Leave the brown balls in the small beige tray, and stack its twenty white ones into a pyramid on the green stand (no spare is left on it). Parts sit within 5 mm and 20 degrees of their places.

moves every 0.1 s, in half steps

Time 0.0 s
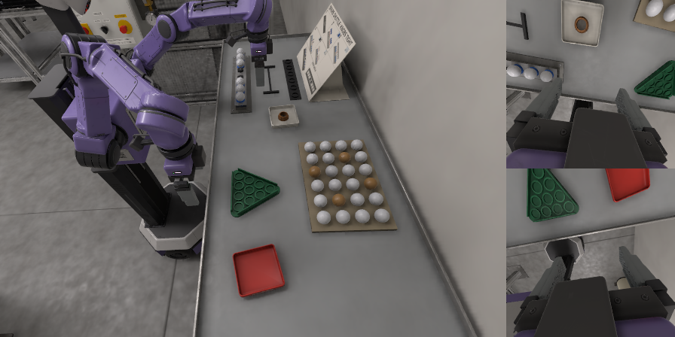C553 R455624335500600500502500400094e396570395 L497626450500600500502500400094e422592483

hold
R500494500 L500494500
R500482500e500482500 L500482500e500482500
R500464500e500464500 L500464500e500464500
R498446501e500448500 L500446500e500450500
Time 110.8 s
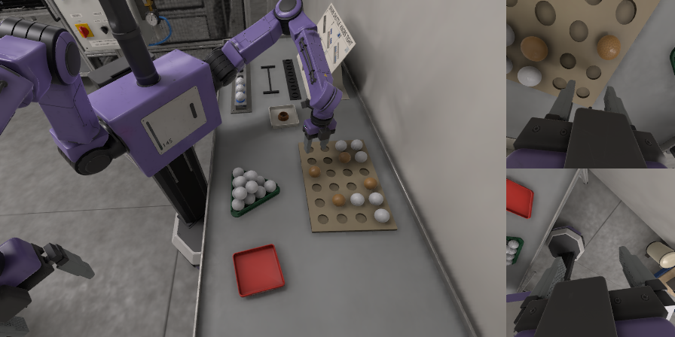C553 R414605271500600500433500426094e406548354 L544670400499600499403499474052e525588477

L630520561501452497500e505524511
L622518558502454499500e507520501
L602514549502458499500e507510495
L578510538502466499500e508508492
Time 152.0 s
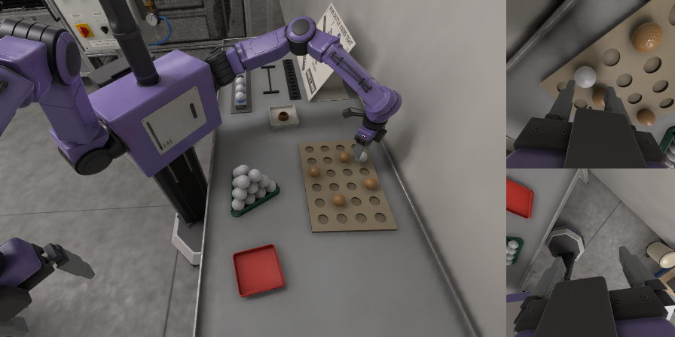C553 R414605271500600500433500426094e406548354 L586673397499600500429499430052e533596458

hold
hold
hold
hold
L503522501
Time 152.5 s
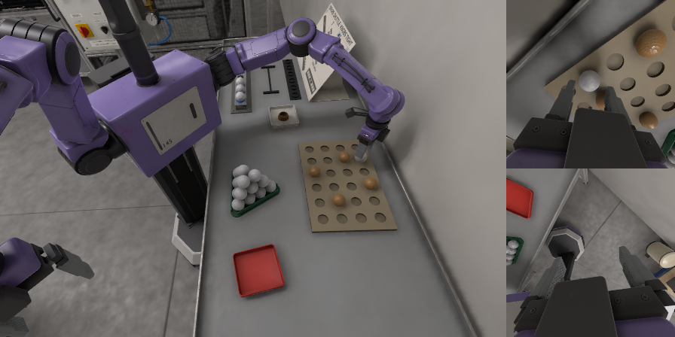C553 R413605270500600500433500426094e406548354 L588673397500600500429500430052e533597457

L503542503
L502552504
L501546502
L500532500
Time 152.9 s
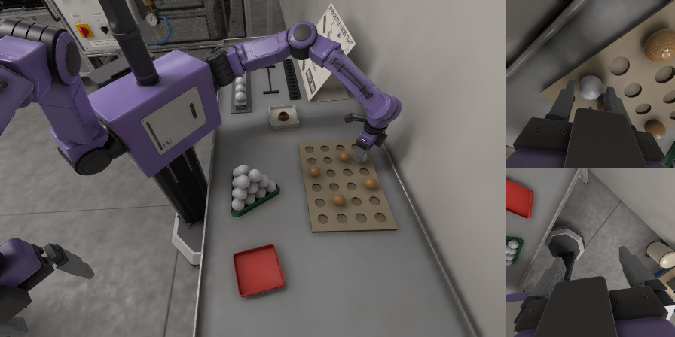C553 R414605270500600500433500426094e406548354 L588680397500600500429500430052e534599456

L499520498
hold
L500504500499500498460
L500500500499500498460
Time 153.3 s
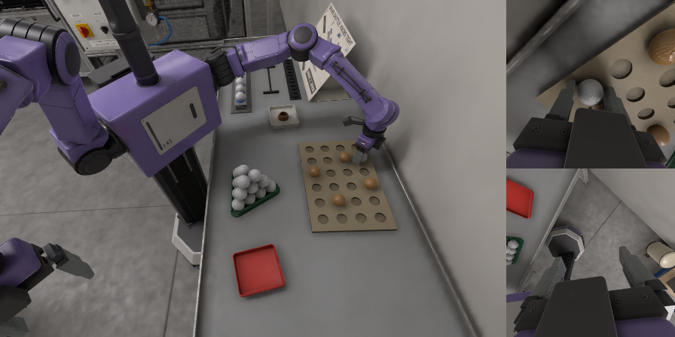C553 R413605270500600500433500426094e406548354 L588683397500600500429500430050e534600455

L501498502500500500460
L500498500500500500490
L500492500500500500490e502504504
L499470498500500500490
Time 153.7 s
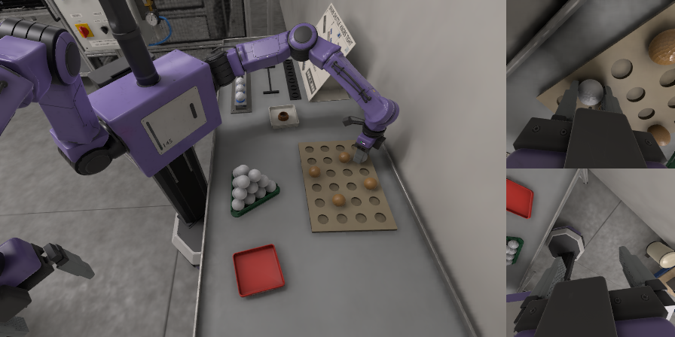C553 R414605270500600500433500426094e406548354 L588683397500600500429500430041e534600455

L496444500
L481416495500502500500
L458404490500504500500
L428408481502506499500e482456534
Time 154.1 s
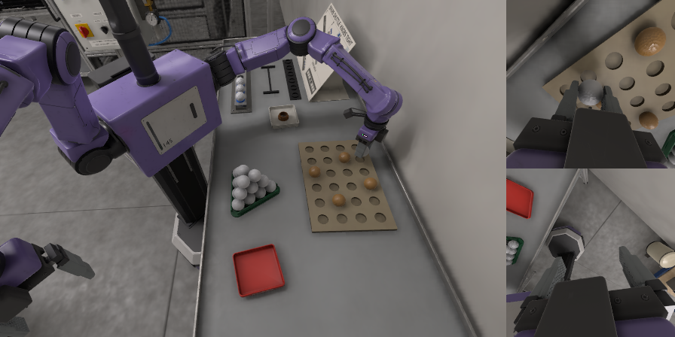C553 R414605270500600500433500426094e406548354 L586672397501600499428500430041e532596459

L401424474503508501500
L381442467501508502500
L371454465501508502500
L367460465501508502500e483468521
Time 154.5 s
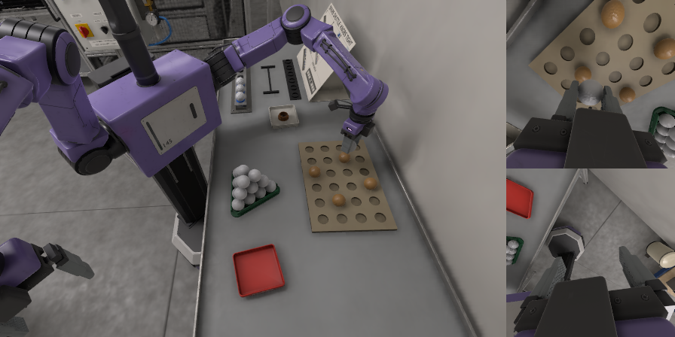C553 R414605270500600500433500426094e406548354 L569661392501600500426501433041e529589464

L367464465501508502500
L367464465501508502500
L366464463501508502500
L364464464501508502500e484462488
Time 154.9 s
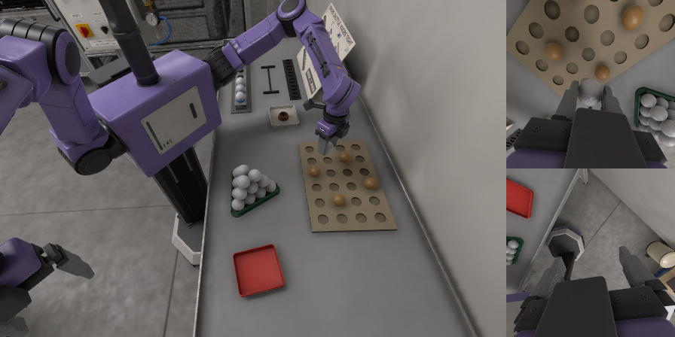C553 R413605271500600500433500426094e406548354 L550655387501600500423501436041e526583466

L364464464501508502500
L364464464501508502500
L366464463501508502500
L366466463501508502500e474454461
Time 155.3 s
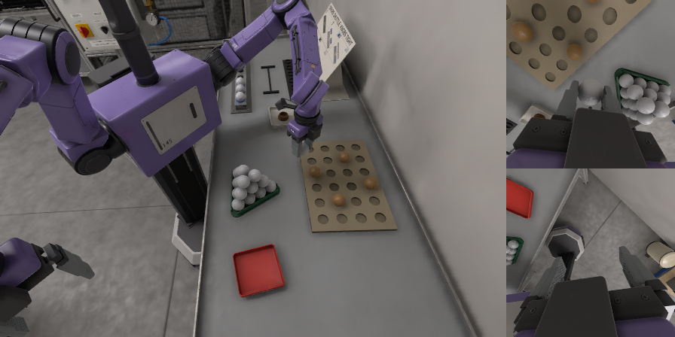C553 R414605271500600500433500426094e406548354 L526649380501600500420501440041e523576462

L366466463499508503500e474456457
L364472464499508503500e472458451
L364478464499508503500e468456442
L367490465501508502500e466460437
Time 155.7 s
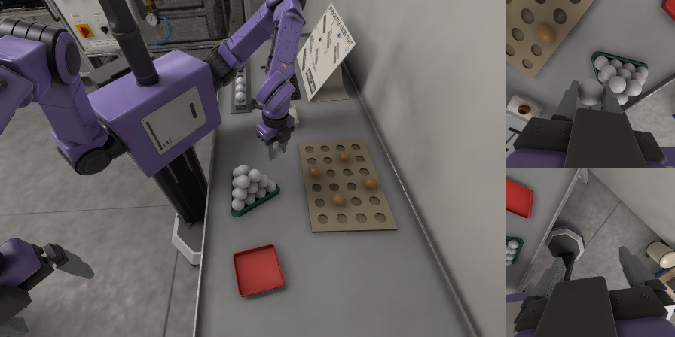C553 R414605270500600500433500426094e406548354 L504644374501600500417501444041e518568454

L374496466501508502500e467466434
L394502472501508502500
L419504479
L449504488498504501500
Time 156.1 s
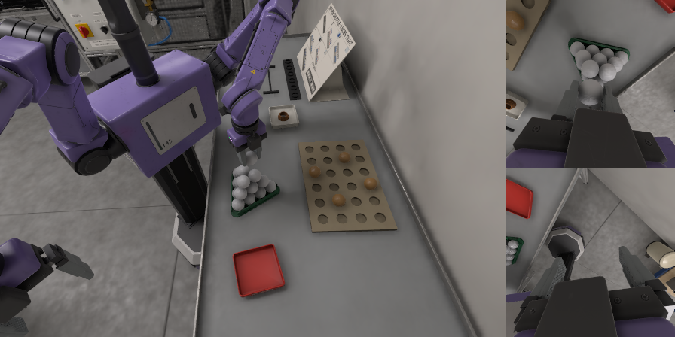C553 R413605270500600500433500426094e406548354 L488643369501600501415501447041e513563444

hold
hold
hold
hold
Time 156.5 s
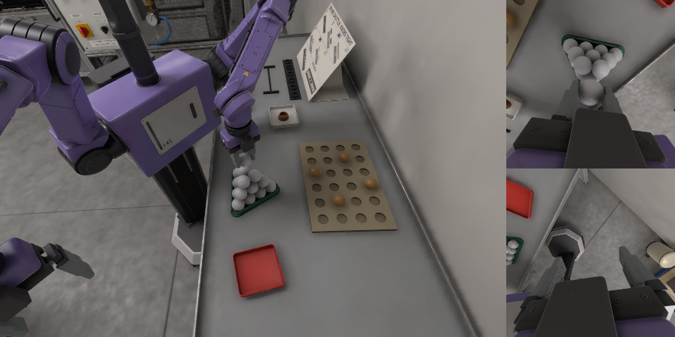C553 R414605271500600500433500426094e406548354 L483644368501600500415500448041e512562442

L501526497
L501550497501500502500
L502562499e516520476
L500554500e515518480
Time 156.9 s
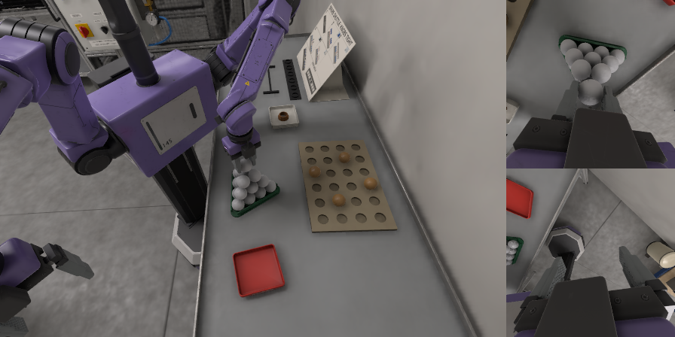C553 R413605270500600500433500426094e406548354 L483651367500600500415500448041e513564440

L501538502
L501524502
hold
L500506500500500500511
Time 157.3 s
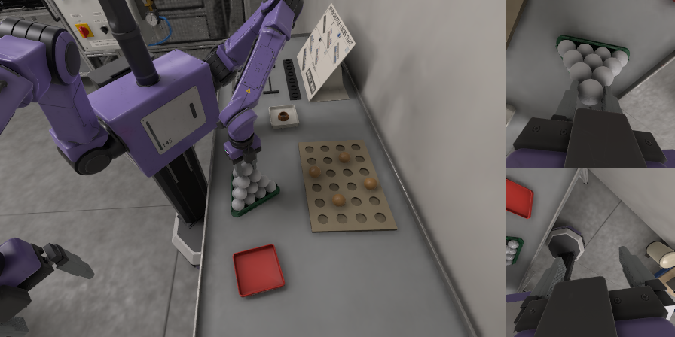C553 R413605270500600500433500426094e406548354 L483655368500600500415500448044e514566438

hold
hold
hold
L498496501
L498478501
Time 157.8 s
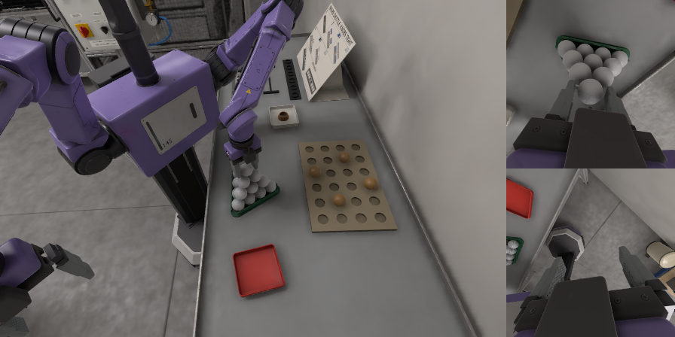C553 R413605270500600500433500426094e406548354 L483655368500600500415500448052e514566438

L500454500500500500540
L507428501500500500540e490484531
L518412501500500500540e491484539
L544414505e500494546
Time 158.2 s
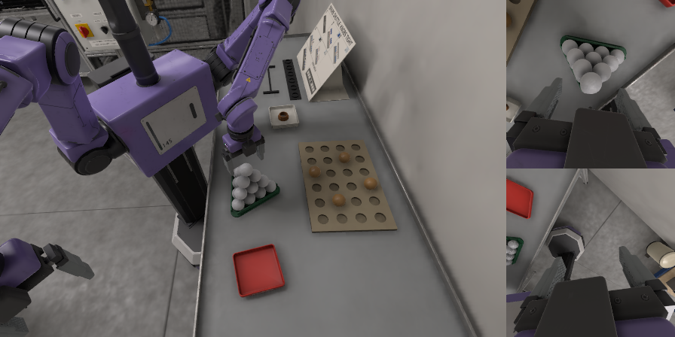C553 R413605270500600500433500426094e406548354 L484646368500600500415500448094e513564442

L570426506e508502547
L591448508e517514543
L598466509e519518538
L586480508e518518527
